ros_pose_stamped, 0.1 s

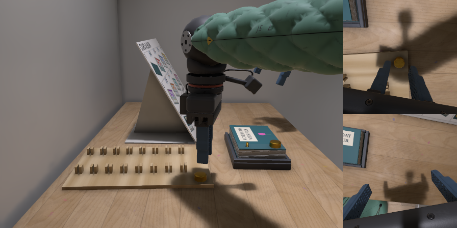R 505 -281 964, 34 -3 -94, 34 -93 15, 110. L 706 85 865, 0 0 -100, 21 98 0, 33. Base. Camera 732 635 1092, 6 -96 -26, -100 -6 -1
right_pose: {position: {x: 0.5052, y: -0.2805, z: 0.9636}, orientation: {x: 0.967, y: 0.185, z: 0.166, w: 0.047}}
right_gripper: {position: 0.1098}
left_pose: {position: {x: 0.7057, y: 0.0849, z: 0.8653}, orientation: {x: -0.106, y: -0.994, z: -0.001, w: 0.002}}
left_gripper: {position: 0.0333}
base: {forward: 0.0000, left: 0.0000, turn_left: 0.000}

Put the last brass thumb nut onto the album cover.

right_pose: {position: {x: 0.5054, y: -0.2806, z: 0.9634}, orientation: {x: 0.967, y: 0.185, z: 0.166, w: 0.047}}
left_pose: {position: {x: 0.7065, y: 0.0849, z: 0.8626}, orientation: {x: -0.094, y: -0.996, z: -0.001, w: 0.002}}
